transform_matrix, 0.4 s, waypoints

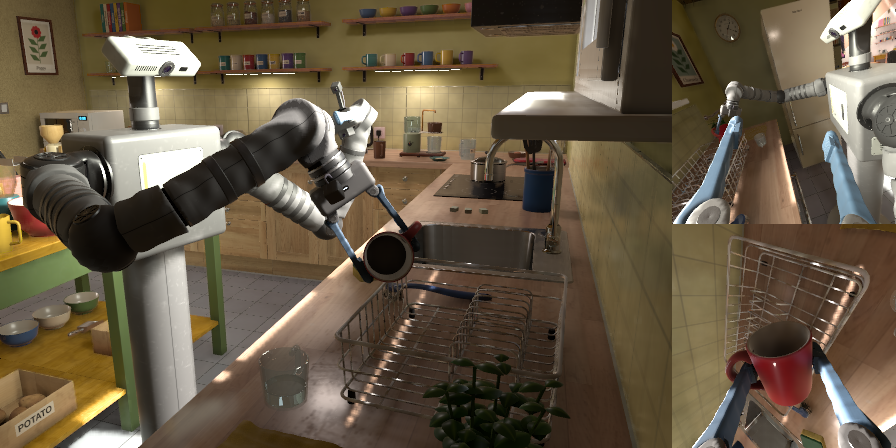R 685 -53 212, 44 31 -84, -63 -57 -54, 75. L 278 310 379, 10 -99 -7, -91 -6 -41, 124. Camera 1104 -815 492, -55 80 -25, 83 56 -1
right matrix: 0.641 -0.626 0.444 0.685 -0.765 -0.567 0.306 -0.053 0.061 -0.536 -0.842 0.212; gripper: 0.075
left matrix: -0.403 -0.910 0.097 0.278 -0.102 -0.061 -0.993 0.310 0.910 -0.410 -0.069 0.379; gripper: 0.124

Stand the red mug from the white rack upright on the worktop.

right matrix: 0.776 -0.196 0.599 0.640 -0.503 -0.766 0.401 -0.036 0.380 -0.612 -0.693 0.210; gripper: 0.066
left matrix: -0.403 -0.910 0.097 0.278 -0.103 -0.061 -0.993 0.310 0.909 -0.410 -0.069 0.379
